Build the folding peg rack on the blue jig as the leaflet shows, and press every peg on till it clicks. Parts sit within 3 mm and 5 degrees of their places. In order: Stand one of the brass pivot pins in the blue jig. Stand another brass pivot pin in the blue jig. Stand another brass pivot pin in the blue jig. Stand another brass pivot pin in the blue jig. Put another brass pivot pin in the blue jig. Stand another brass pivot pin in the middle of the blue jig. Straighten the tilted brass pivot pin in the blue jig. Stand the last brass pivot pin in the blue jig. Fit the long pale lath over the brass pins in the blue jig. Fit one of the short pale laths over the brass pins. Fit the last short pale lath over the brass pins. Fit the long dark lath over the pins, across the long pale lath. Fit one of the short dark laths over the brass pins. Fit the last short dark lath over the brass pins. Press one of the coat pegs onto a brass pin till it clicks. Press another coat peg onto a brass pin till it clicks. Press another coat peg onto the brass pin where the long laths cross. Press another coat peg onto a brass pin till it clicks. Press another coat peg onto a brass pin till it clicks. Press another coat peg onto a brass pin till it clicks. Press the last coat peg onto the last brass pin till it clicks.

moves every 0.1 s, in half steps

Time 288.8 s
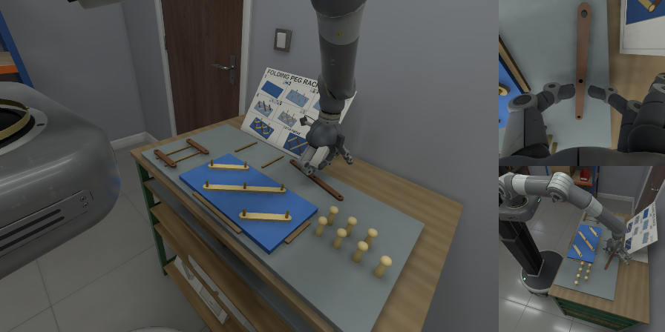C534 R563608413503600502586496551020t500477658i530624657m500520660r470625657e518478347

hold
hold
hold
hold
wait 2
R501506499
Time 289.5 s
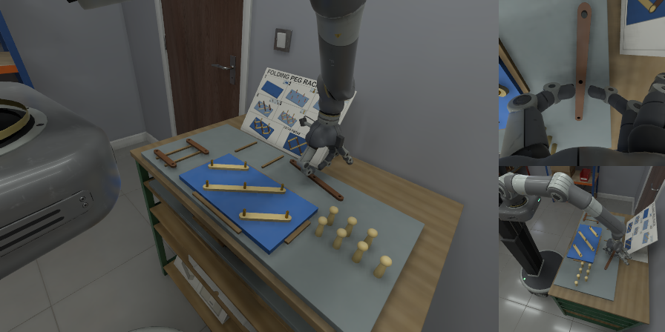C534 R563608413503600503586496551020t500477658i530624657m500520660r470625657e518478347

R501514499499500501500
R499524499
R500528500e504524502
R500522500e506520497
R500516500
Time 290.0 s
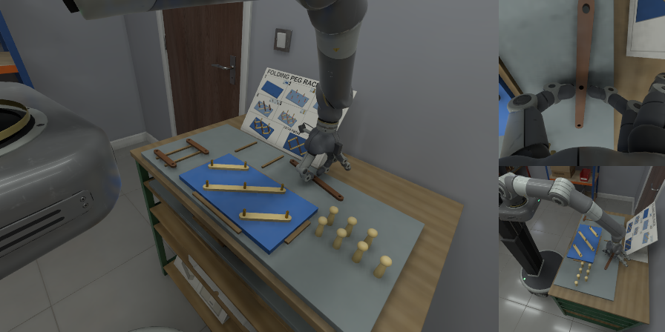C534 R563615413502600502586497551020t500477658i530624657m500520660r470625657e518484347

R501508499
hold
hold
Rt500504500m500496500
Rt500505500m500495500
Rt500505500m500495500
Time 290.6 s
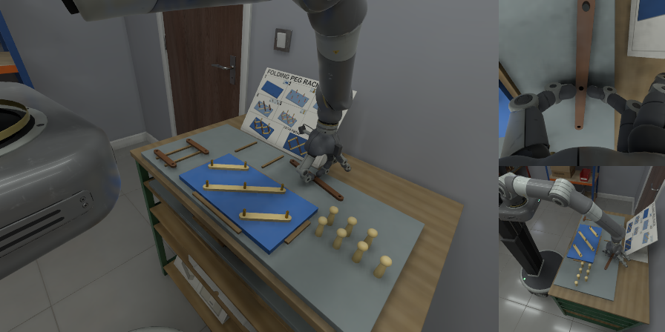C534 R563615413503600502586497551015t500480658i530624657m500518660r470625657e519484347

Rt500504500m500495500
Rt500500499m500498499
Rt500501498i500498502m500495497r500498502
Ri500496503r500496504
Rt500504498i500495504m500494497r500495504
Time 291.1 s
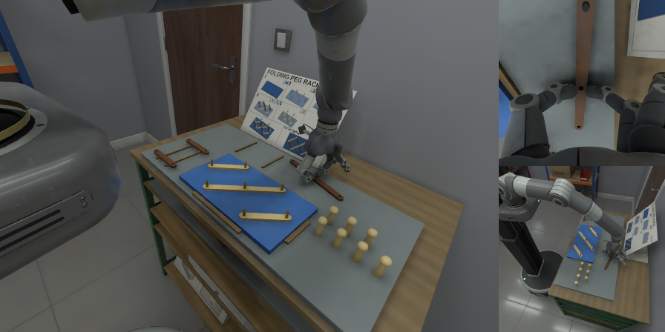C534 R563615413503600502586497551013t500480658i530621660m500516660r470622660e519484347

Ri500495504m500493497r500495505
Rt500505498i500492506r500494505
Ri500492506m500492496r500494505
Rt500506497i500492506m500491496
Ri500493505m500490495r500497502
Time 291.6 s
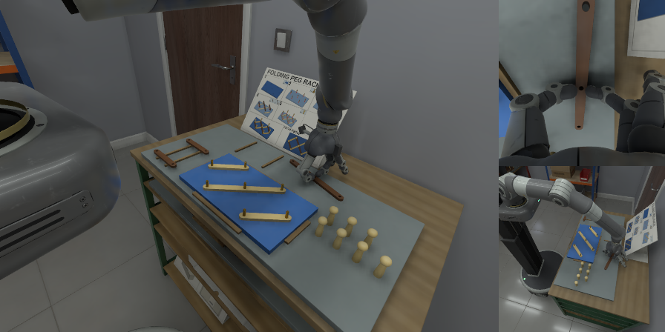C534 R563615413503600502586497551012t500480658i530611668m500516660r470614666e519484347

Rt500507497i500494504r500497502
R500498500m500489494r500497502
R500496500t500508496i500496502m500488494r500495503
R500494500i500496502r500494504
R500490500i500495502r500494504
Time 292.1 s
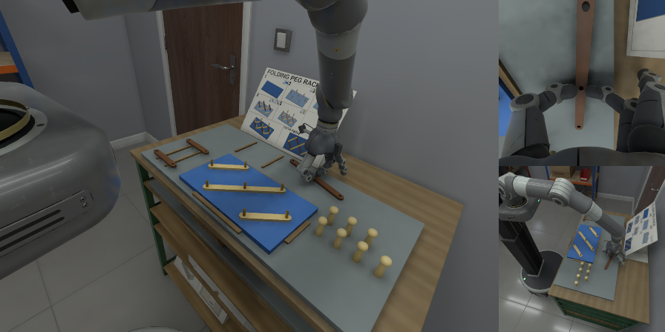C534 R563614413503600502586497551012t500480658i530603672m500516660r470607670e519484347

R500484500i500495503r500494503
R497476500i500494503r500497502
R493462498500502500500i500495502r500498501
R486448494500506500500i500497501r500497501
R469442485499514501500i500498501r500499501
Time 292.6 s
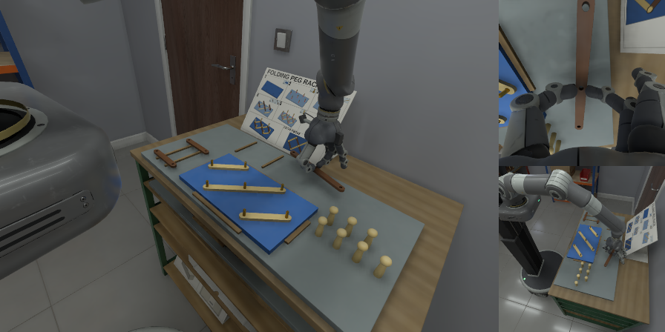C534 R561606413503600502587496549012t500480658i530596676m500516660r470602674e517475346

R451446477499522501500r500498501
R432460471499528501500
R415476465499528501500i500499500r500501499
R411488460499526501500r500499500e471438492
R411496460500526503500
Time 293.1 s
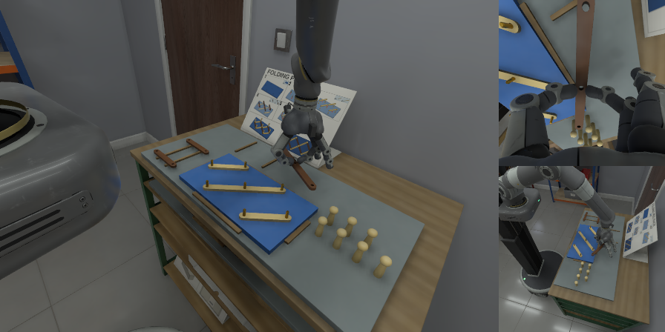C534 R542596404503600501596497527012t500480658i530594676m500516660r470601674e510455343

R411500460498524504500
R411500460498524504500r500497501
R412502462499524501500
R418504465499520501500r500497501
R430508472499514501500
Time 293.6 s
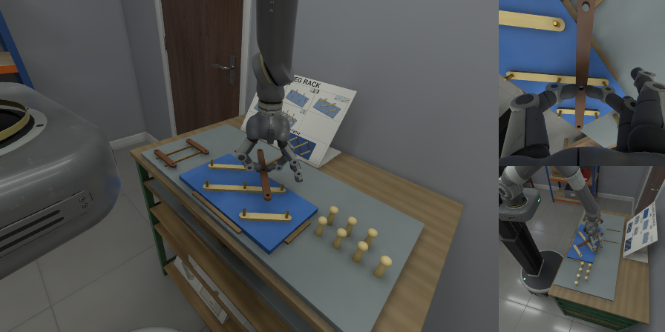C534 R515597392502600500600498503012t500480658i530594676m500516660r470596676e499443345

R448512477499510501500
R467514485
R482514492
R492508497
hold
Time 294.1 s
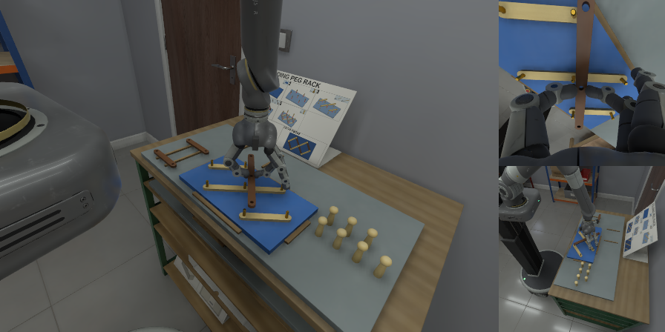C534 R509600390501600500600499500012t500480658i530594676m500516660r470595676e495442349

R500500500
hold
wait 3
R492504500
R484508498501500501500
R482512498
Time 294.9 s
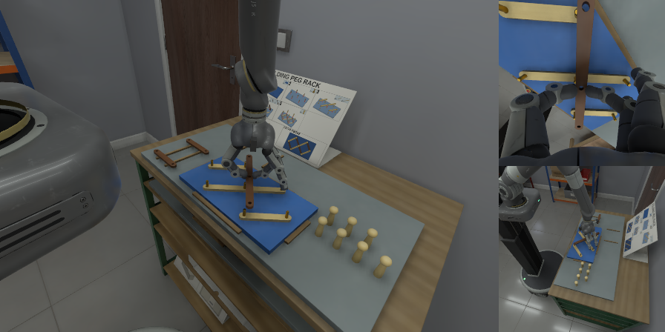C534 R507601390501600500600499500012t500480658i530594676m500516660r470595676e495442350

R484512498
R490510501
R497510500501500499500
R500510500
R500508500
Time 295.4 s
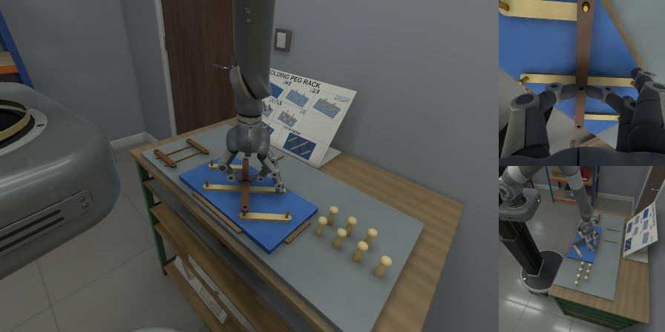C534 R504604389501600501600499500012t500480658i530594676m500516660r470595676e494444353

hold
hold
hold
R500504500
R500510500
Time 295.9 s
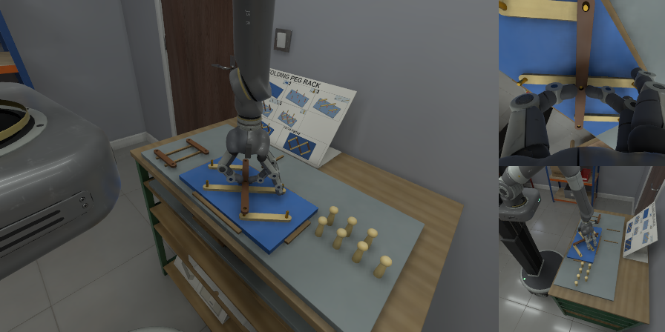C534 R504605389501600501600499500012t500480658i530594676m500516660r470595676e494444353

R500514500
R500514500t500506497m500491496r500499500
R500512500t500502499m500497499r500499500
R500510500t500499500m500501500r500501500
Rt500498500m500502500r500501500
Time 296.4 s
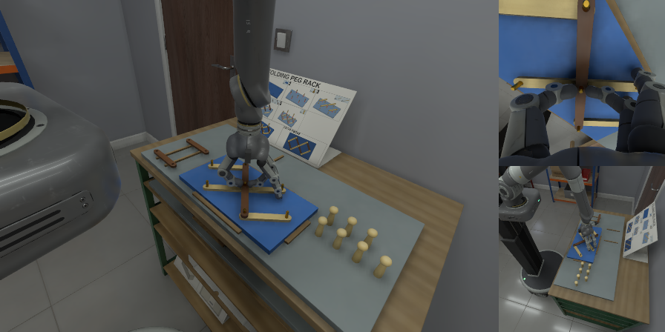C534 R504609390501600501600499500013t500480658i530594676m500516660r470595676e494447355

Rt500496500m500504500
Rt500497500i500509496m500504500r500508496
Ri500517491r500517491
R500498500i500517490r500519489
R500488500i500516489r500516489e507492487
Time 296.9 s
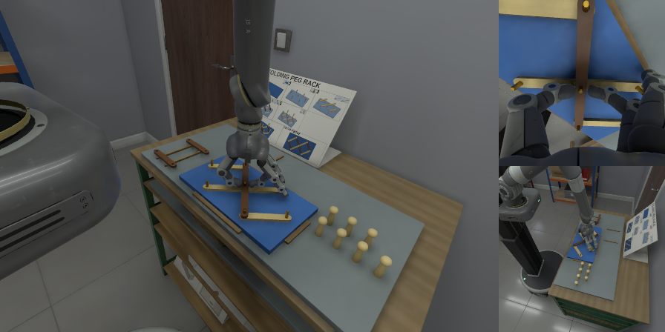C534 R504608390501600501600499500020t500477658i530611667m500520660r470613667e494447355

R499478499t500498500i500514490m500502500r500511491e506484480
R499472501i500510492r500509492e498480483
R496472507i500506495r500506495e493482487
R485478522500498500500e489488500
R473488536500494500500r500502499e484496512
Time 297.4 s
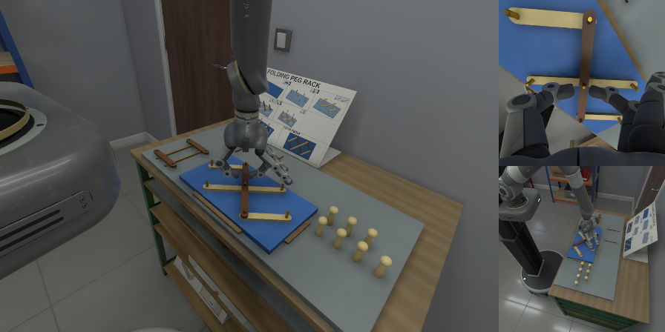C534 R502602393501600501600499501023t500475658i530621661m500522660r470624657e493442352

R462492553500488500500i500505496e477504525
R451496565500482500500
R444498575499474499500i500503497
R442498582499470499500r500501499
R438500586500468497500
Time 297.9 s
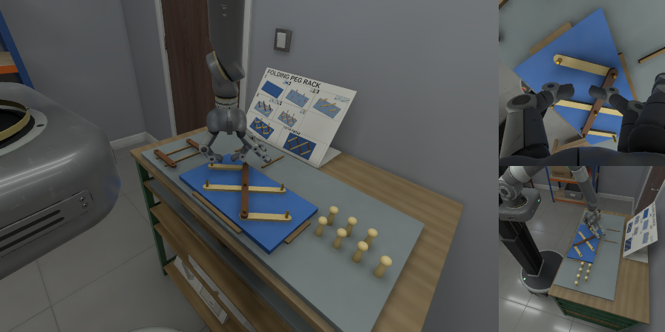C534 R489601410502600500598498520023t500475658i530624657m500522660r470623658e485446361

R438500586501466499500
R437500584501466499500
R438500583501468499500r500502498e473530536
R438500583501468499500e475532535
R439500584503468497500e472536537
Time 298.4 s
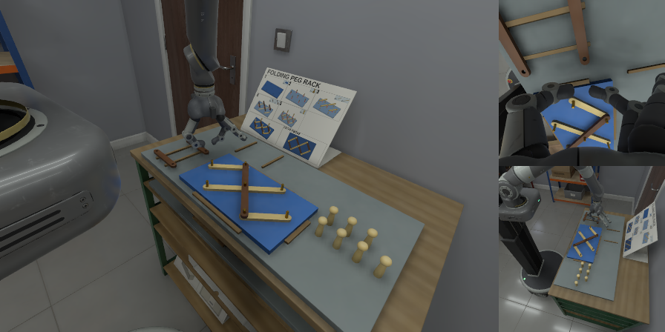C534 R470601436503600502585496553023t500475658i530625657m500522660r470623659e477454372

R442502582503468497500
R442508576501470499500
R453514564501478499500
R463520548501486499500
R478522529
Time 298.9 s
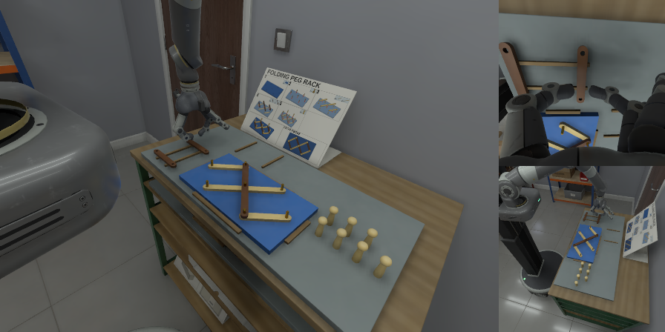C534 R457604454504600503571495570023t500475658i530625657m500522660r470623659e469466382

R491520514503498500500
R498512504
hold
hold
hold
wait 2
